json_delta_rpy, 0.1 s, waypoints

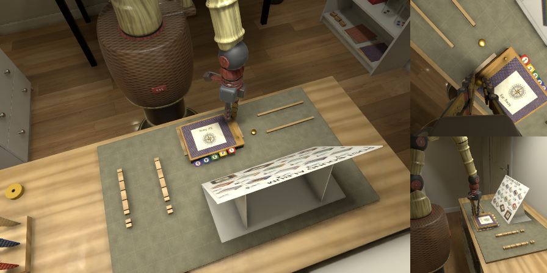R 423 225 61, 1 0 -100, 79 -61 1, 18. Base. Camera 943 12 831, -51 11 -85, 28 96 -4

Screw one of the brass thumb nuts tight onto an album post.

{"arm": {"position": {"x": -0.8, "y": -0.2, "z": -0.5}, "rotation": {"roll": 0.5, "pitch": 0.4, "yaw": -49.9}, "grip": 0.00}, "base": {"forward": -0.2, "left": -0.7, "turn_left": 0.0}}
